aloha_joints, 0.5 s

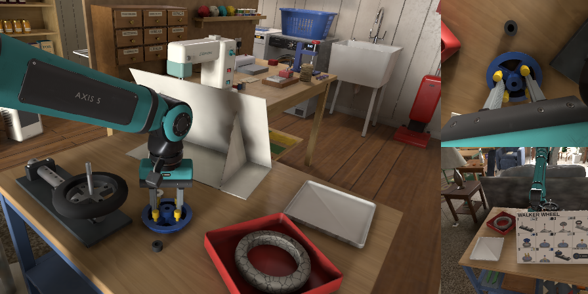R joints -23 -5 121 0 64 -45, 532 198 29, 0 0 -100, -93 38 0, 44. Camera 337 -352 488, 45 77 -45, 88 -47 7
[-0.400, -0.081, 2.110, -0.005, 1.110, -0.781, 0.40]

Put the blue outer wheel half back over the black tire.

[-0.400, -0.083, 2.103, -0.005, 1.121, -0.782, 0.00]
